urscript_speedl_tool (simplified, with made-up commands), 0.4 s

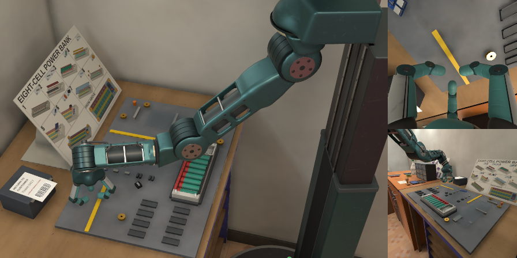R -295 1207 1000, 0 100 0, 32 0 -95, 30, tips 0 -24 136, 20 12 137, -20 11 137. Base. Camera 1267, 0 68 73, 100 0 0

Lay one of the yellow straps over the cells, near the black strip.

speedl(in_tool([-0.001, 0.001, 0.018, 0.00, 0.00, 0.00]), a=5)
rq_move(203)
set_thumb([0.000, 0.000, 0.000])
set_index([0.000, 0.000, 0.000])
set_middle([0.000, 0.000, 0.000])
set_base([0.000, 0.000, 0.000])
